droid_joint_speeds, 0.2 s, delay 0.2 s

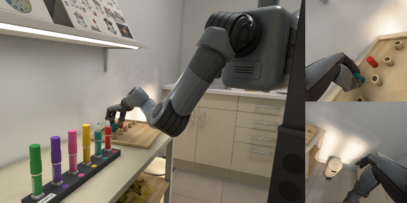R joints 48 146 -79 130 -48 22 159, 380 -424 282, 0 -1 -100, 100 -1 0, 96, tips 17 -13 122, 29 106 123, 6 107 125, -18 107 121. L joints 13 28 -34 94 -12 -57 56, 620 213 40, 22 10 -97, -96 -14 -23, 17, tips 17 -29 124, 25 -63 125, 6 -63 125, -13 -41 67. Torso joints 685. Base. Camera -230 814 358, 69 -70 -18, -71 -71 4

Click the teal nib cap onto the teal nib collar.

[0.01, 0.00, -0.01, 0.00, 0.00, 0.00, -0.01, 0.00, 0.000, 0.000, 0.000, 0.000, 0.000, 0.000, 0.000, 0.000, 0.000, 0.000, 0.000, 0.000, 0.00, 0.04, 0.04, 0.15, 0.07, -0.12, -0.07, 1.00, -0.006, 0.029, 0.011, 0.000, -0.013, 0.002, 0.000, -0.014, 0.004, 0.000, 0.000, -0.012, 0.000, 0.000, 0.000, 0.00]
